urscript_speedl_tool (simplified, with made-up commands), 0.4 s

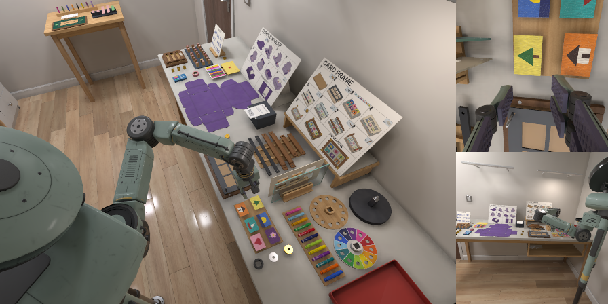R 52 848 497, 14 99 6, -91 15 -39, 45. Base. Camera 920, -3 77 63, 100 4 0

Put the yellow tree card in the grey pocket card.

speedl(in_tool([0.077, -0.026, 0.044, -0.31, 0.00, -0.01]), a=5)
rq_move(160)
set_base([0.000, 0.000, 0.000])
